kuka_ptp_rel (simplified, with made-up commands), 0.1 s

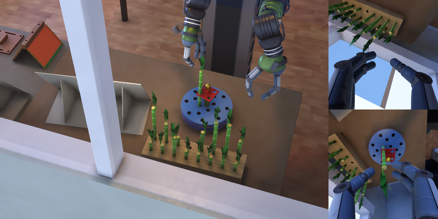R joints -39 -4 115 -24 -78 -129, 425 18 313, 3 16 -99, -98 18 0, 34, tips 0 -26 146, 12 25 147, -12 25 147. L joints 7 6 114 -26 -99 -79, 570 296 380, 51 -17 -84, -22 92 -32, 28, tips 0 23 144, 12 -23 146, -12 -23 146. Torso joints 840. Base. Camera 1700 464 1602, -59 -27 -76, -39 92 -2

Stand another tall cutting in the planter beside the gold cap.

R: PTP_REL {A1 0.44, A2 0.01, A3 0.64, A4 -0.23, A5 -0.56, A6 -0.66}
R: GRIP(34.1)
L: PTP_REL {A1 -2.75, A2 1.11, A3 -1.18, A4 -0.12, A5 1.32, A6 -3.95}
L: GRIP(34.7)
